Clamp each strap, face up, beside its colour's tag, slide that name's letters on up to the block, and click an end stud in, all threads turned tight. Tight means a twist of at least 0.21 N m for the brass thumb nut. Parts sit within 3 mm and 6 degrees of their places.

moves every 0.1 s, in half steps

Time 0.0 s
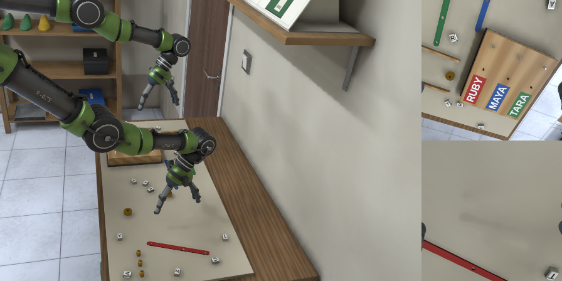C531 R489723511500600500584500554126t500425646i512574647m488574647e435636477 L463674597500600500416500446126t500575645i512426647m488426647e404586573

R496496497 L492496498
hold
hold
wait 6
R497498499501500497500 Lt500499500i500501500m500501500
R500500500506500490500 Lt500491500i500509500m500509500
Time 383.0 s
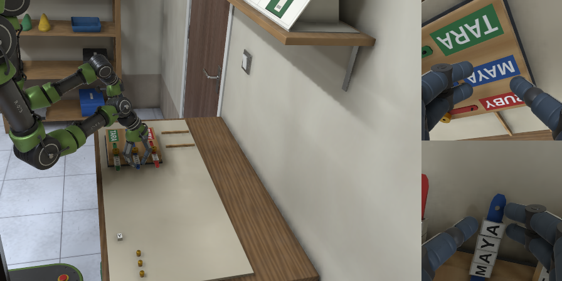C531 R447727574506597478419492442026t500478646i512520646m488521647e383674503 L419709636520597487525508596035t500526646i512474647m488475646e333677582

hold
Ri500502500
hold
R499498498
R499494498i500501500
R498478497501506502500
R498460492504518503500
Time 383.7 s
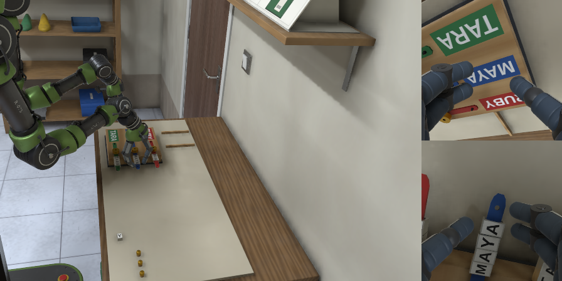C531 R447726574506597478419492443035t500474646i512525647m488526647e383674503 L419709636520597487525508596035t500526646i512474647m488475646e333677582

R498460476508552510500
R498472460513588516500
R501490440516614521500
R504500429516624521500
R506506421517626518500
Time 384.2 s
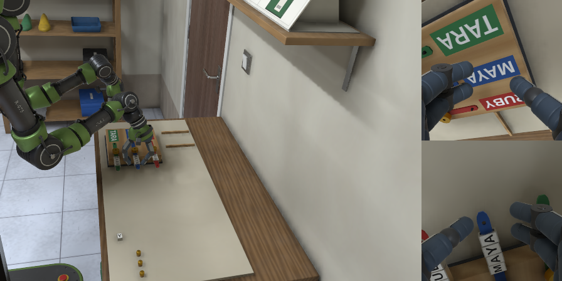C531 R447721566485598490401485498035t500474646i512525647m488526647e386673502 L419709636520597486525508596035t500526646i512474647m488475646e333677582

R508506420520626516500
R506500421532622508500
R506494424541620500500
R507490425545620498500
R510488423547620502500
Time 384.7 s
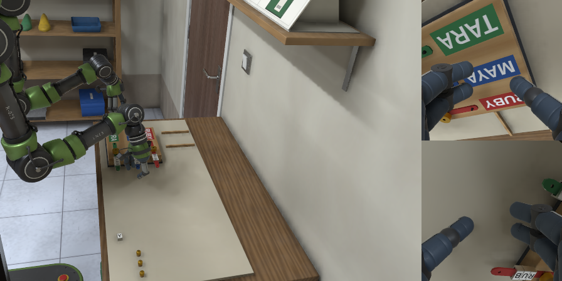C531 R448721551487595530436469571035t500474646i512525647m488526647e380676489 L419709636520597486525508596035t500526646i512474647m488475646e333677581

R514488419546620509500
R516490413544620514500
R518490405543620520500
R517492399543620524500
R517492390542620527500
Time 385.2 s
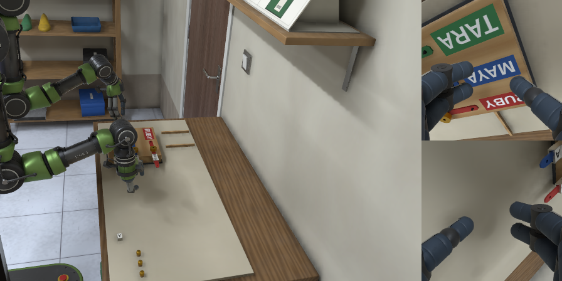C531 R453718533520580557513440579035t500474646i512525647m488526647e367678478 L419709636520597487525508596035t500526646i512474647m488475646e333677582

R512496386540618530500
R507498381538618531500
R500500381537618534500
R491504381537618537500
R484508385536618540500
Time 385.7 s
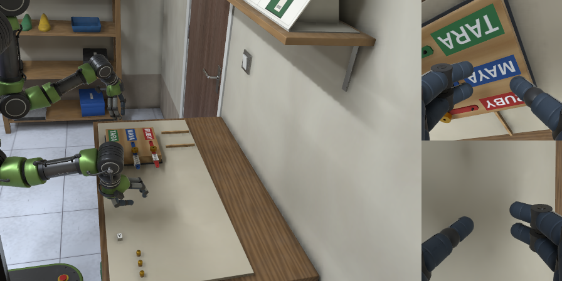C531 R455718508550572548575436517035t500474646i512525647m488526647e355676479 L419709636520597487525508596035t500526646i512474647m488475646e333677582

R476514395533616543500
R472518408530614550500
R465524425524610555500
R466526443520602560500
R471524464511580558500
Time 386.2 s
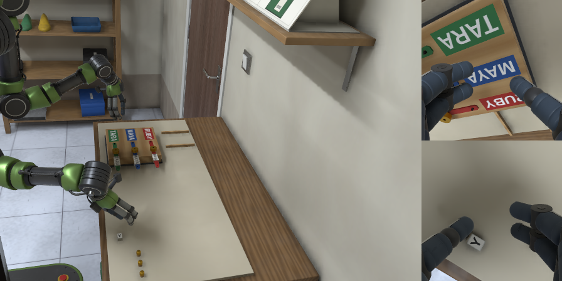C531 R449722488550584520574470440035t500474646i512525647m488526647e350676483 L419709636520597487525508596035t500526646i512474647m488475646e333677582

R481518478505554550500
R490510490501528531500
R495504496500512516500
hold
hold
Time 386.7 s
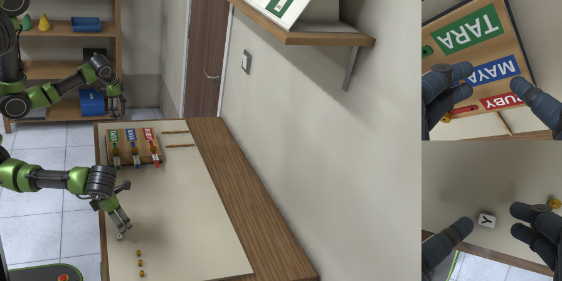C531 R447725485533594512562488423035t500474646i512525647m488526647e355676482 L419709636520597487525508596035t500526646i512474647m488475646e333677582

hold
hold
R498516501501500502500
R497532504499502503500
R497546504500502504500
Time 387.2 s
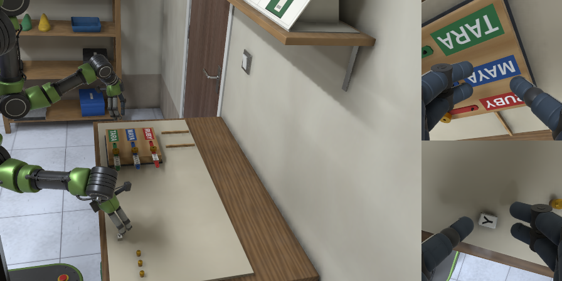C531 R447727486532594512562488422035t500474646i512525647m488526647e355677482 L419709636520597487525508596035t500526646i512474647m488475646e333677582

R497548504
R498542501499500503500
R497532502
R498518501
R497508499
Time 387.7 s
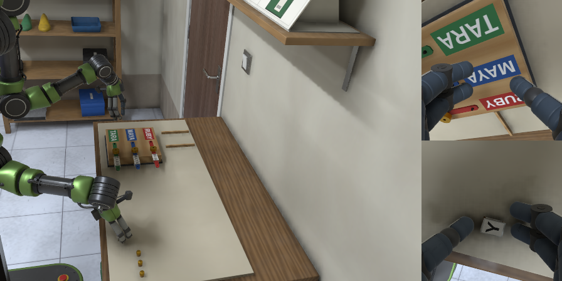C531 R446736486530595511562489422035t500474646i512525647m488526647e356677482 L419709636520597487525508596035t500526646i512474647m488475646e333677582

hold
hold
Rt500504500i500496500m500495500
Rt500510500i500490500m500494500
Rt500505500i500495500m500494500
R499502498t500505500i500495500m500494500
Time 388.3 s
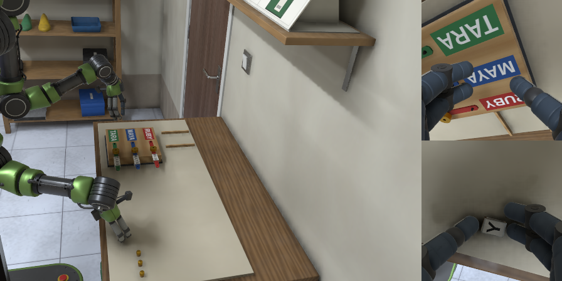C531 R446736486530595511562489422023t500480646i512519647m488521647e356677482 L419709636520597487525508596035t500526646i512474647m488475646e333677582

Ri500499500m500497500
Rt500504499i500497499m500497499
Rt500508497i500494498m500495498
Rt500510497i500493498m500494498
R500496500501500497500t500506498i500495499m500495498
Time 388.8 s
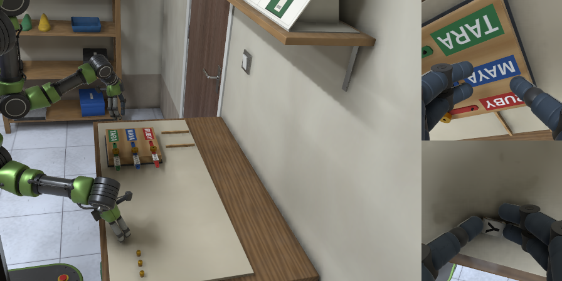C531 R446736486530595511562489422015t500484644i512514645m488517646e356677482 L419709636520597487525508596035t500526646i512474647m488475646e333677582

R499482503501494490500t500502500i500499500m500496499
R499470510502482478500t500500501i500502501m500496499
R503468526498450464500
R509476545495420455500t500502500i500501501m500495499
R513484561490394453500t500504499
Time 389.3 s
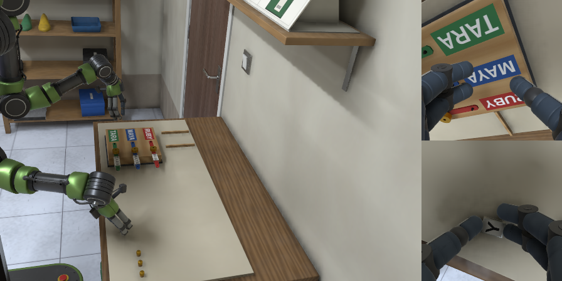C531 R448731490543588519575477439016t500483646i512514646m488518647e352676482 L419709636520597487525508596035t500526646i512474647m488475646e333677582

R517490568485384456500i500499500
R519492572479378462500t500505498i500498499m500494498
R521494575473378467500t500505498i500497499
R522494577468376475500t500506498m500493498
R523492579462378480500t500506498i500498499m500492497
